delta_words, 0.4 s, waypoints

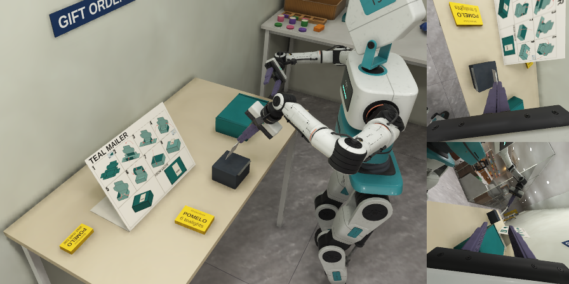R 271 980 1669, -29 10 -95, -57 -82 9, 60. L 110 929 1210, -48 82 31, -69 -57 44, 0. Base. Camera 1135, 0 62 79, 100 0 0

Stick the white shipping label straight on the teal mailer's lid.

R down 1 away 2 tipaway 0 L left 2 down 1 away 3 tipaway 0 open 1 B539496403
